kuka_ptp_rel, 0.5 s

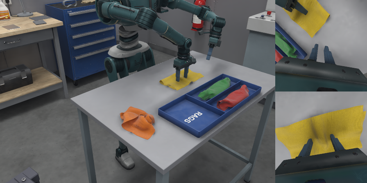R joints 91 4 -123 90 -88 57 86, 401 16 14, 0 0 -100, -1 -100 0, 60. L joints 51 54 -58 105 -99 81 -107, 437 214 92, 1 -30 -95, -50 83 -27, 21. Torso joints 466. Base. Camera 1201 -1049 665, -65 58 -49, 67 74 -2

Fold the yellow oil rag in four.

R: PTP_REL {A1 -0.02, A2 -0.04, A3 -0.18, A4 0.11, A5 -0.37, A6 -0.13, A7 0.31}
R: GRIP(51.2)
